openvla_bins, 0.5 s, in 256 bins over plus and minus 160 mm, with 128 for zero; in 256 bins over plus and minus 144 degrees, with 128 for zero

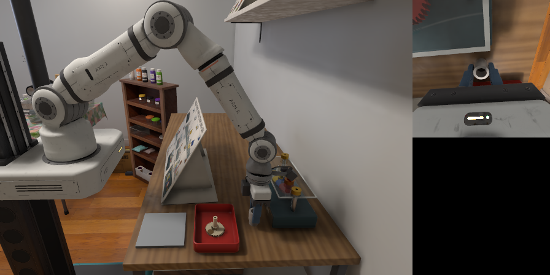R 144 229 718, -1 92 39, 1 39 -92, 31. Base. Camera 1324, 1 -92 -39

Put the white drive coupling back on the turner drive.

129 103 118 128 128 128 3 128 128 128
